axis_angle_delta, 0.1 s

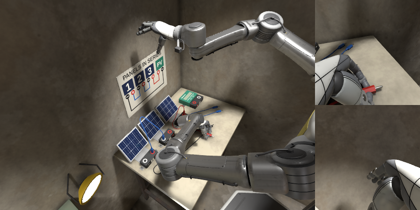R 788 163 594, 73 17 -66, 61 28 74, 104, tips 9 -10 133, 25 112 135, 7 113 135, -11 113 131. L 507 -6 5, -45 -13 -88, -28 96 0, 0, tips 18 -39 121, 19 -62 123, 7 -47 75, -11 -44 67. Base. Camera 124 628 915, 61 -43 -66, -64 -76 -10

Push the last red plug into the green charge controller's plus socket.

right position: 0.0 0.0 0.0; rotation: 0.82 0.57 0.00 0.1; thumb: 0.0 0.0 0.0; index: 0.0 0.0 0.0; ring: 0.0 0.0 0.0
left position: 0.2 -0.3 2.6; thumb: 0.1 -1.4 -0.5; index: 0.3 1.4 -0.7; middle: 0.0 0.0 -0.3; ring: 0.0 0.0 -0.2
base: 0.0 0.0 0.0
